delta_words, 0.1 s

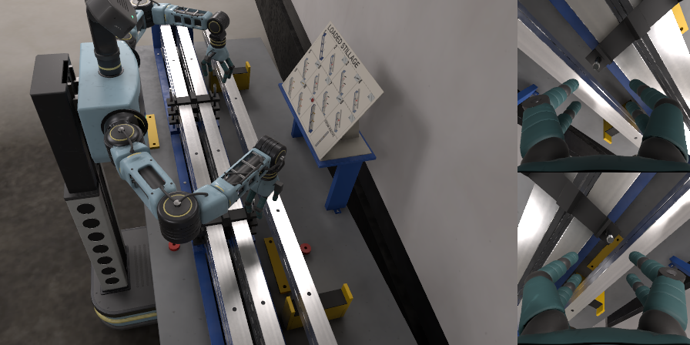R 91 991 781, 0 100 0, 55 0 83, 68, tips 19 -42 131, 19 42 131, -19 42 131, -19 -42 131. L -88 991 1428, -1 100 0, -90 -1 44, 68, tips 19 42 131, 19 -42 130, -19 -43 131, -19 42 131. Base. Camera 1265, 6 74 67, 100 -8 0

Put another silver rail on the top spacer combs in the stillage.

R right 32 down 21 near 4 cw 17 open 1t500499500i500500500m500500500r500500500 L right 26 down 21 away 21 ccw 18 tipright 1i500499500m500500500r500500500
